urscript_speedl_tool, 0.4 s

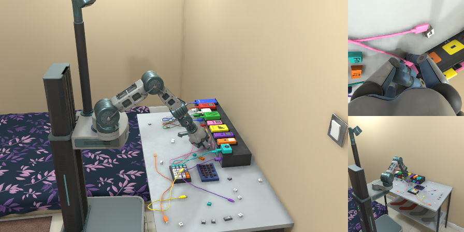R 200 1092 1738, 50 82 29, 71 -58 41, 0, tips 0 21 128, 15 0 161, 0 -19 95, -15 0 161. Base. Camera 1115, 1 46 89, 100 -2 0

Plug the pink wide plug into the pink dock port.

speedl(in_tool([0.000, 0.007, -0.026, 0.00, -0.07, 0.08]), a=5)
rq_move(255)
set_thumb([0.000, 0.000, 0.000])
set_index([0.000, 0.000, 0.000])
set_middle([0.000, 0.000, 0.000])
set_ring([0.000, 0.000, 0.000])
set_base([0.000, 0.000, 0.000])
